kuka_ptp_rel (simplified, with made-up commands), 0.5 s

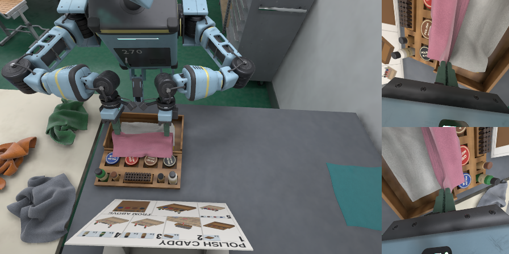R joints 114 29 -85 113 66 -94 -1, 514 -93 96, 35 -4 -94, 93 -11 35, 2. L joints 112 33 -81 111 65 -90 -19, 533 107 97, 36 -4 -93, -93 9 -36, 2. Torso joints 365. Base. Camera 944 144 770, -54 8 -84, 8 100 4

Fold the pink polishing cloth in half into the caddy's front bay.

R: PTP_REL {A1 -2.24, A2 0.19, A3 -3.82, A4 9.41, A5 -9.45, A6 -1.92, A7 8.73}
R: GRIP(0.0)
L: PTP_REL {A1 -3.06, A2 2.95, A3 -2.66, A4 10.56, A5 -9.65, A6 0.23, A7 7.59}
L: GRIP(0.0)
